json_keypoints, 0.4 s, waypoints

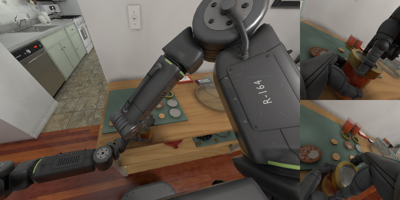R 377 -34 860, 1 1 -100, 74 -67 0, 68, tips 14 -1 105, 20 80 105, 5 80 105, -8 36 47, -18 35 42. L 377 -31 808, 1 -96 -29, -100 -1 1, 66, tips 12 -1 105, 17 -81 107, 2 -78 106, -11 -77 103, -23 -78 91. Base. Head -11 45. Camera 132 -13 1282, 69 -14 -71, -19 -98 0
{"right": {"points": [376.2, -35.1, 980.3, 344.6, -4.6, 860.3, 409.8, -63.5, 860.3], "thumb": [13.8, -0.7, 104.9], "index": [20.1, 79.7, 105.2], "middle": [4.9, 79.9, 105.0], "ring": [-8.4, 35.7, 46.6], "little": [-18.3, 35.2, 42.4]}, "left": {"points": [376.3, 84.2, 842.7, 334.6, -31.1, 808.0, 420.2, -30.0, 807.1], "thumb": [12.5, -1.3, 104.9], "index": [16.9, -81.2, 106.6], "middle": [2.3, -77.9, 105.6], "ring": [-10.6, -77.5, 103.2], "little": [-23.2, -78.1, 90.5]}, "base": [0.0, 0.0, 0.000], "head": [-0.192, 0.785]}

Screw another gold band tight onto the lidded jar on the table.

{"right": {"points": [377.3, -34.9, 979.3, 371.0, 1.5, 859.5, 383.7, -70.3, 859.2], "thumb": [16.1, 34.6, 101.7], "index": [18.8, 60.5, 105.8], "middle": [5.1, 61.5, 103.2], "ring": [-8.5, 35.9, 46.3], "little": [-18.0, 35.2, 42.4]}, "left": {"points": [362.8, 83.4, 842.9, 341.9, -35.0, 808.3, 411.8, -26.1, 807.5], "thumb": [13.0, -34.9, 100.9], "index": [17.7, -71.4, 107.5], "middle": [2.6, -65.7, 104.5], "ring": [-9.9, -73.6, 103.4], "little": [-23.4, -79.1, 90.3]}, "base": [0.1, 0.2, 0.000]}
